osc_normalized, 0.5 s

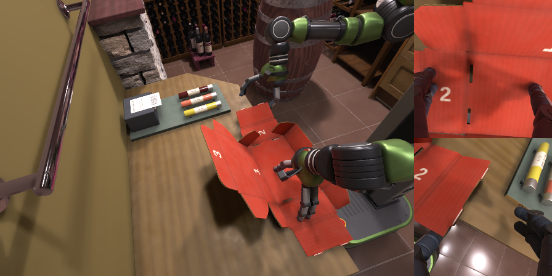R 476 -260 869, 58 4 -81, 51 -79 33, 91, tips 0 -55 145, 12 53 147, -12 53 147. L 524 84 838, 21 2 -98, -1 -100 -2, 126, tips 0 76 145, 12 -74 147, -12 -74 146. Base. Camera 750 266 1410, -8 -61 -78, -95 28 -12

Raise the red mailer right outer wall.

[0.015, 0.313, 0.213, 0.537, 0.274, -0.309, -0.42, 0.000, 0.000, 0.000, 0.000, 0.000, 0.000, 0.000, 0.000, 0.000, 0.000, 0.000, 0.000, 0.000, 0.000, 0.000, -0.87, 0.000, 0.000, 0.000, 0.000, 0.000, 0.000, 0.000, 0.000, 0.000, 0.000, 0.000, 0.000]
